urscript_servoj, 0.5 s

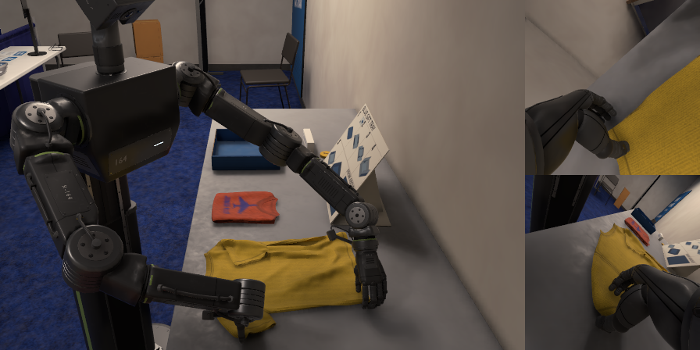R joints 60 22 -88 64 108 -69 -96, 467 -56 19, 0 0 -100, -60 80 0, 44, tips 13 11 104, 18 68 105, 3 68 105, -11 68 102, -23 70 92. L joints 57 25 -70 39 97 -42 -52, 648 199 19, 0 0 -100, -68 73 0, 44, tips 13 -11 104, 18 -67 106, 4 -68 105, -10 -68 102, -24 -70 92. Torso joints 798. Base. Camera 939 -651 808, -51 73 -46, 82 58 1
servoj([1.0422, 0.3873, -1.5388, 1.1199, 1.8823, -1.2000, -1.6788]) # right
rq_move(114) # right
set_thumb([0.013, 0.011, 0.104]) # right
set_index([0.018, 0.068, 0.105]) # right
set_middle([0.003, 0.068, 0.105]) # right
set_ring([-0.011, 0.068, 0.102]) # right
set_little([-0.023, 0.070, 0.092]) # right
servoj([0.9929, 0.4295, -1.2216, 0.6786, 1.6929, -0.7311, -0.9004]) # left
rq_move(115) # left
set_thumb([0.013, -0.011, 0.104]) # left
set_index([0.018, -0.067, 0.106]) # left
set_middle([0.004, -0.068, 0.105]) # left
set_ring([-0.010, -0.068, 0.102]) # left
set_little([-0.024, -0.070, 0.092]) # left
set_torso([0.798])
set_base([0.000, 0.000, 0.0000])

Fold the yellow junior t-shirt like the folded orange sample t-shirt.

servoj([1.0378, 0.3863, -1.5388, 1.1143, 1.8794, -1.1959, -1.6839]) # right
set_middle([0.004, 0.068, 0.105]) # right
set_little([-0.024, 0.070, 0.091]) # right
servoj([0.9898, 0.4223, -1.2145, 0.6609, 1.6993, -0.7336, -0.9194]) # left
rq_move(114) # left
set_middle([0.003, -0.068, 0.105]) # left
set_base([0.000, 0.000, -0.0004])
